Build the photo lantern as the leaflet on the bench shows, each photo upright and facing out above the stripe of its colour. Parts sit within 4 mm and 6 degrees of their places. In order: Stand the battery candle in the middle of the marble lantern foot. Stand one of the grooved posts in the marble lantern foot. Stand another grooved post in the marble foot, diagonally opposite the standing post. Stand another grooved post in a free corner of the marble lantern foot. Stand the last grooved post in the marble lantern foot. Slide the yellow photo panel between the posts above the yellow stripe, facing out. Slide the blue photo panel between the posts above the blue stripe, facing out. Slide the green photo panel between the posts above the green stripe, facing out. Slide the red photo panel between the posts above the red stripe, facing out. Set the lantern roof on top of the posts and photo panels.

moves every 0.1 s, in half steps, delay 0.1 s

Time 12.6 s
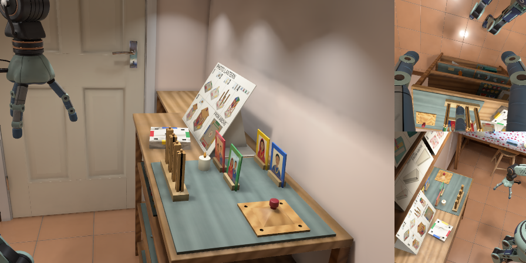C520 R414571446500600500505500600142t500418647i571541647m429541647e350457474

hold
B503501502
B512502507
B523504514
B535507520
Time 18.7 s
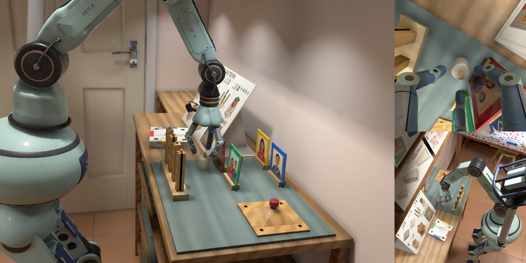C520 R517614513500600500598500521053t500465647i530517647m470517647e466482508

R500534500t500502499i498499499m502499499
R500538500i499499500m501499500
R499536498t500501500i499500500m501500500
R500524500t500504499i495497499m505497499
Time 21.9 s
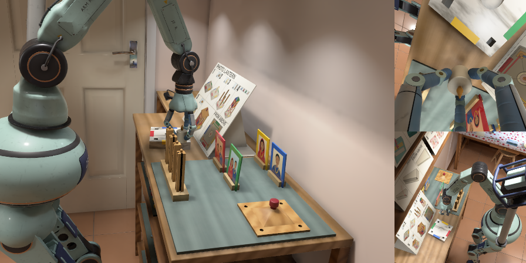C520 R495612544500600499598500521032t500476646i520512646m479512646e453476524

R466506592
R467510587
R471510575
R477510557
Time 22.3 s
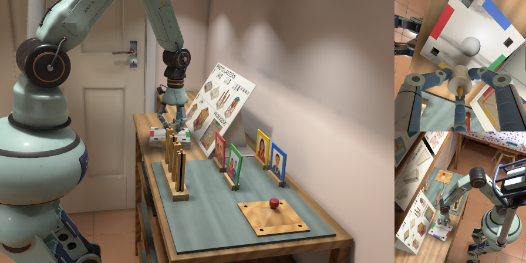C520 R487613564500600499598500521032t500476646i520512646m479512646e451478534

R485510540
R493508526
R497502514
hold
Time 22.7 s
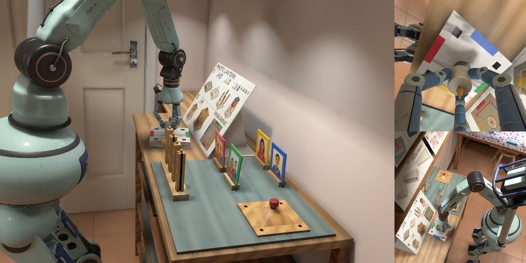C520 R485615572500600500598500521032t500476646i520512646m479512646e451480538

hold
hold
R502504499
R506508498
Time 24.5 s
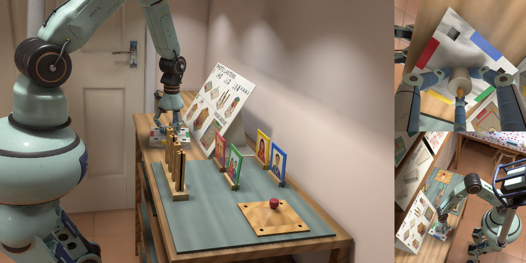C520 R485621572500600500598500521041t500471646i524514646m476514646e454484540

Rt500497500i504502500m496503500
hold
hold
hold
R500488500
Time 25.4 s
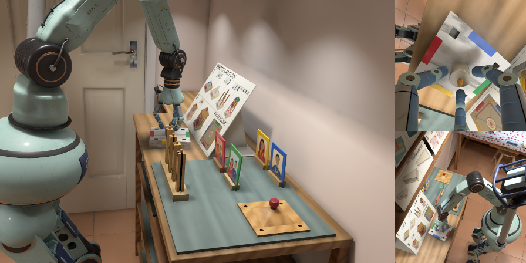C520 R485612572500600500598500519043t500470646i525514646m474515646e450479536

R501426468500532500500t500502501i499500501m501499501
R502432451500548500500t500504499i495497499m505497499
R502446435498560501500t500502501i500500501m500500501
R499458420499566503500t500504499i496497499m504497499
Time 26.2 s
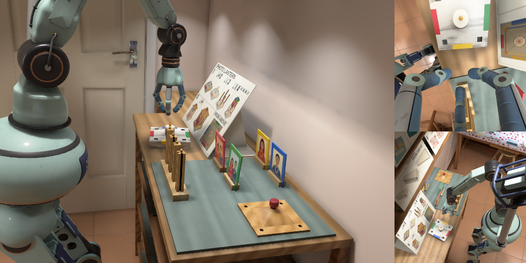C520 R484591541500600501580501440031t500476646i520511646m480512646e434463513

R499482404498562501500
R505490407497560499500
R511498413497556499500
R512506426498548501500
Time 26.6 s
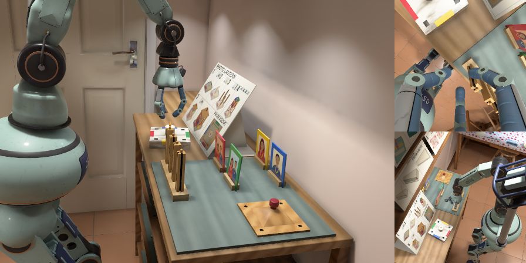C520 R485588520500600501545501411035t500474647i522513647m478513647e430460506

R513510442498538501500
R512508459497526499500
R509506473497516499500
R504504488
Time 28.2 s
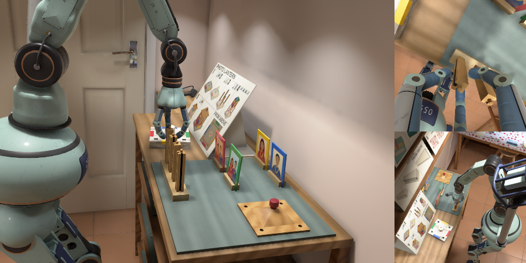C520 R488600511500600500524500403035t500474647i522513647m478513647e441465505

hold
Rt500506500i496497500m504498500
hold
Rt500506500i496497500m504497500
Rt500506500i495498500m504497500
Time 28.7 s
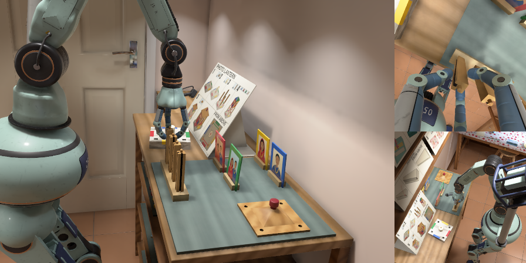C520 R488600511500600500524500403027t500479647i519510647m481511647e441465505

Rt500506500i495498500m504497500
Rt500506500i495498500m505498500
Rt500502498i497498498m504499498
Rt500504497i492496496m508496496
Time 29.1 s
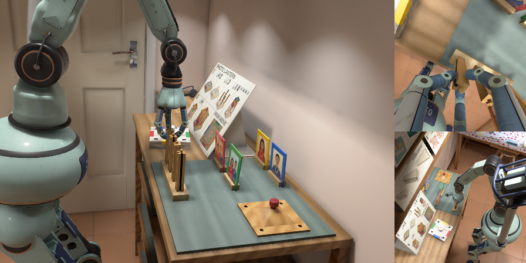C520 R488600511500600500524500403019t500485647i516509648m483509648e441465505

Rt500507496i488494493m512494493
hold
hold
hold
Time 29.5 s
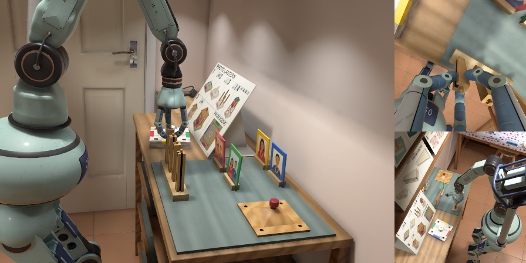C520 R488600511500600500524500403017t500486646i515508646m484508646e441465505

R500488500
R498474501i488495494m512496495
R500460504
R503452512500502500500
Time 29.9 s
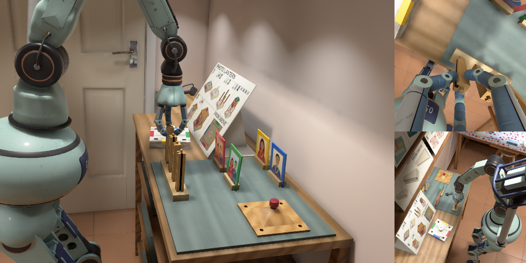C520 R488596511500600500524500403016t500486646i515508646m484508646e437463505

R510452534500504500500
R513460558500506500500
R520472580500508500500
R522484595500508500500
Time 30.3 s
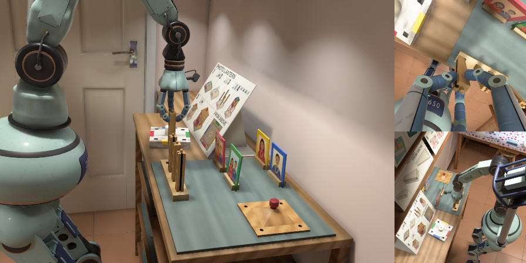C520 R490587520500600500520500402016t500486646i515508646m484508646e433461507

R523500601501508502500
R522510599501508502500i488496494m513497494
R522518595502508499500
R520520589502508499500
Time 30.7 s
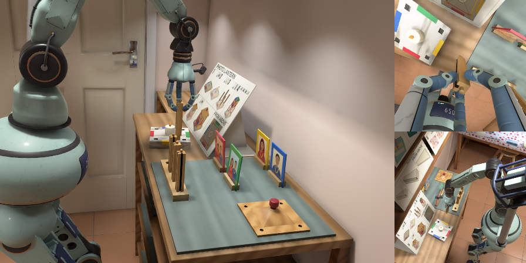C520 R495587542500600499514499401016t500487646i515508646m484509646e440466516

R516522575502508499500
R513522558502506499500
R508518540503504501500t500505498i487497495
R506512525503504501500
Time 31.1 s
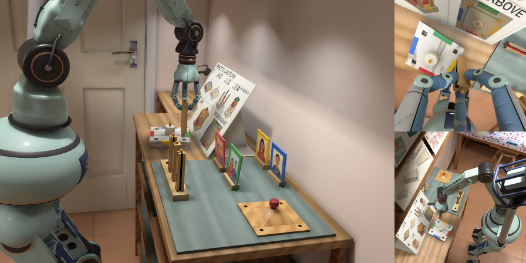C520 R499591557500600499509499400016t500487646i515508646m485509646e446471523

R503506512
hold
Rt500504498i486496494
hold
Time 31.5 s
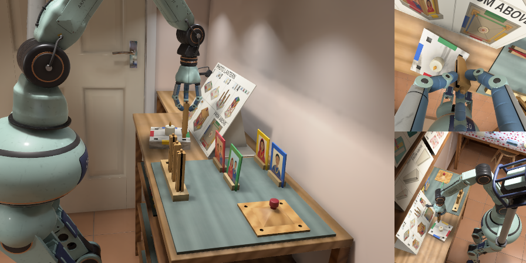C520 R499593560500600500508500400016t500487646i515509646m484509646e447471524

R500500500499500498500
R498504504496500498500
R498508508495502496500
R499508506495502496500
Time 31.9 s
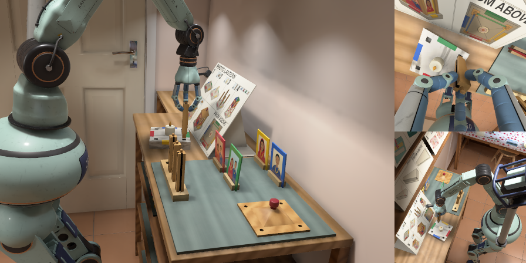C520 R499593560501600498507498400016t500487646i515509646m484509646e447472525

R499506503
R500504500
R500502500
hold
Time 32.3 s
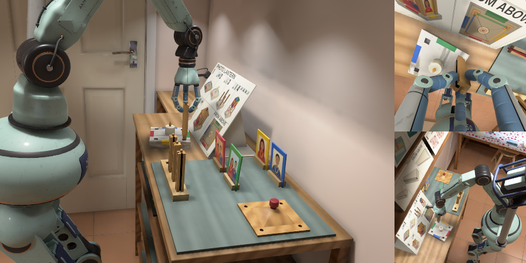C520 R499594561502600497507497400016t500487646i515509646m484509646e447472526

hold
Rt500503498i486497493
R497502499
R497506499t500503499
R500510500t500503499m513497494
R500514500
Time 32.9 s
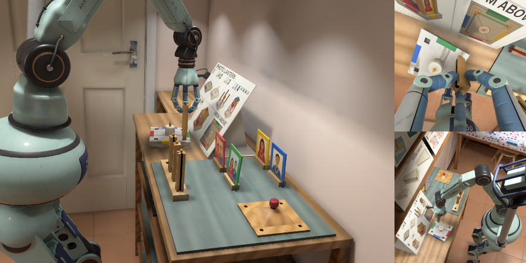C520 R499595560502600497507497400016t500486646i515509646m484509646e447473526

R500516500
R500516500
R500514500
R500510500
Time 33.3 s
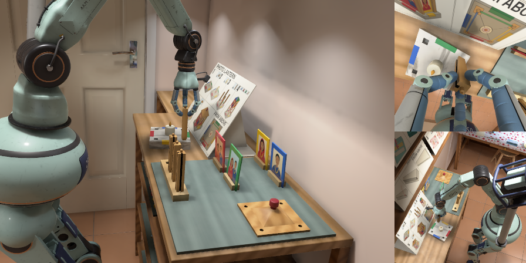C520 R499599561502600497507497400016t500486646i515509646m484509646e449474527

R500506500
R500504500
Rt500502499
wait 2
Rt500501499i493499497m507499497
Rt500501500i499500500m501500500
Rt500498500i502501500m498501500
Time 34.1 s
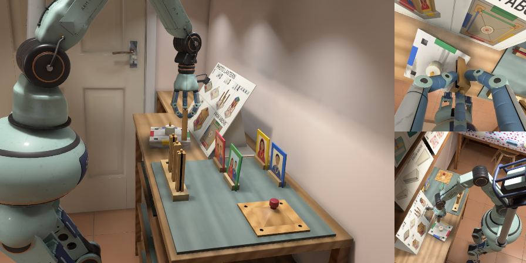C520 R499600561502600497507497400017t500486645i515509646m484509646e449474528

Rt500496500i503502500m497502500
Rt500490500i506504500m494504500
Rt500491501i506504500m494504500
Ri503502501m498502501
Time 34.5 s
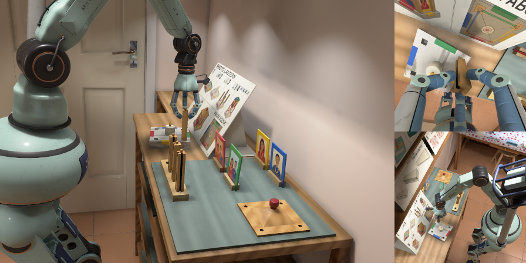C520 R499600561502600497507497400029t500479646i520512646m479512646e449474528

hold
hold
Rt500499500
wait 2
R500488500
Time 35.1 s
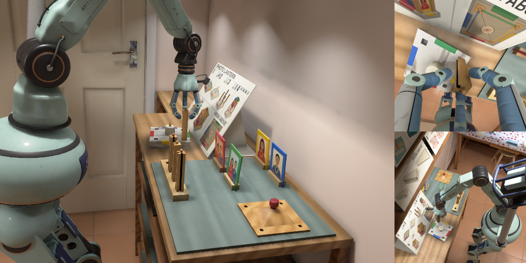C520 R499600561502600497507497400034t500475646i522513647m478513647e449474528

R500476500
R499462498
R500452496
R498448482500498500500
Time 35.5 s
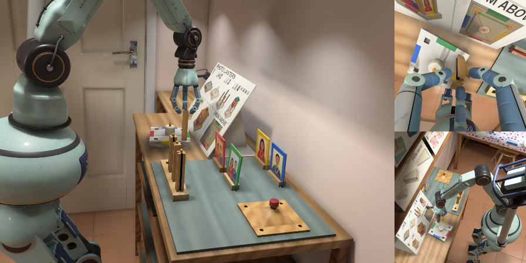C520 R499592560502600497507497400034t500475646i522513647m479513647e445471525

R494448464501496502500
R489456438501494502500
R487470419499494503500m499500499
R485484408499494503500
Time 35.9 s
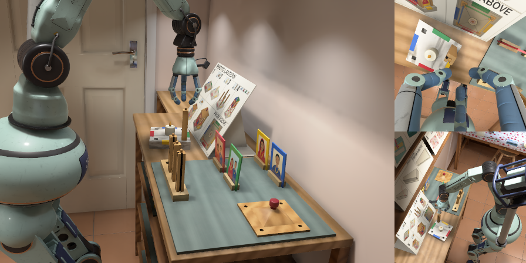C520 R496583548502600498511498401034t500475646i522513647m479513647e438465516

R487494404501492502500m499500500
R486502403501492502500
R486508403498492501500
R486512403498492501500
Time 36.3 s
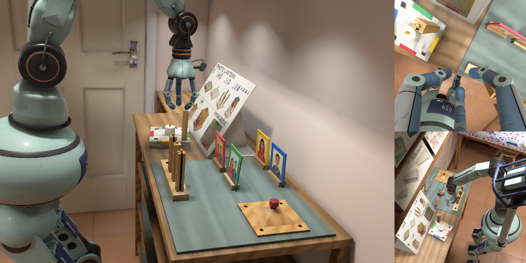C520 R493583526501600499517499401035t500475646i522513647m477513647e432461508

R487514404500494500500
R491516407500494500500
R494520416498494501500
R497520428498494501500
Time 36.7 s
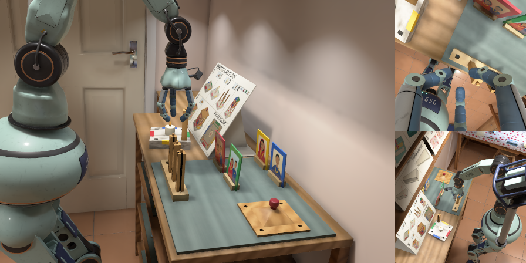C520 R491587506501600500522500402035t500475646i522513647m477513647e432460503

R502518442498494501500
R502514461
R501512476
R500506488500500500500
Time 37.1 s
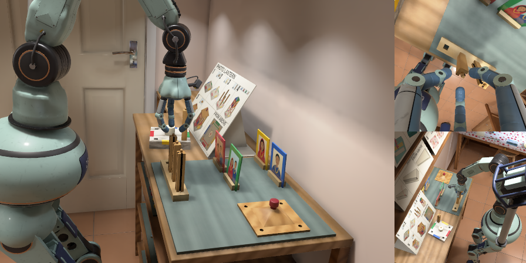C520 R491590497500600500524500403035t500475646i522513647m477513647e434461500

hold
hold
hold
R503506501
R504514502
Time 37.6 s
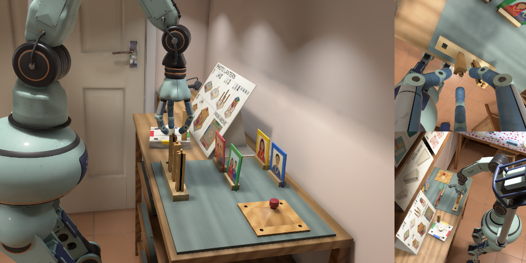C520 R491590496500600500524500403035t500475646i522513647m477513647e435462500

R504524502500502500500
R501532502
R500534500
R500532500
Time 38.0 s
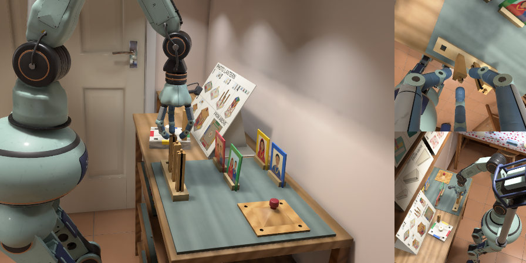C520 R491596497500600500523500403035t500475646i522513647m477513647e441464500

R500522500
R498512501
R500504500
hold
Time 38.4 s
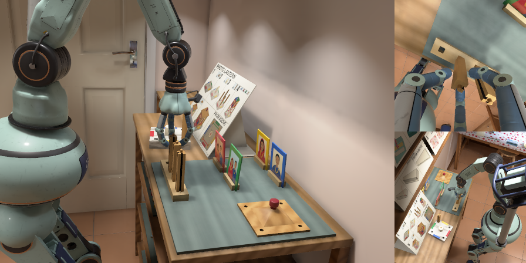C520 R491600497500600500523500403035t500475646i522513647m477513647e443465500

R500500500
Rt500505500i495497500m505498500
hold
Rt500505500i495497500m505497500
Rt500505500i495497499m505497500
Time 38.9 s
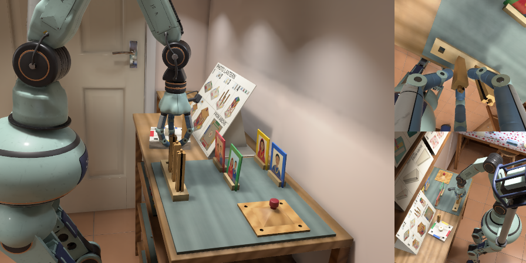C520 R491600497500600500523500403026t500479646i518510647m481511647e443465500

Rt500505500i495497500m505497500
Rt500505500i499500499m501500499
Rt500502499i495498498m505497498
Rt500504497i491495495m509495495
